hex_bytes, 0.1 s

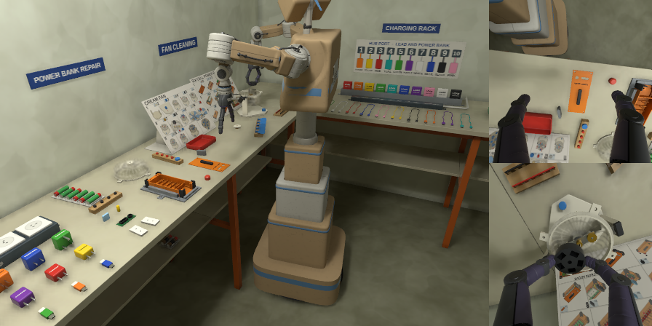R 33 535 2199, -10 99 11, -77 0 -64, 41, tips 0 -30 146, 0 28 146. L -101 538 1437, -1 100 0, -33 0 -94, 126, tips 0 75 146, 0 -74 147. Base. Camera 1587, -2 46 89, 100 4 0

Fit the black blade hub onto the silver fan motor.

76C8748477CC7ED685CC6800800800800800800800800800800800800000800800800800800800800800800
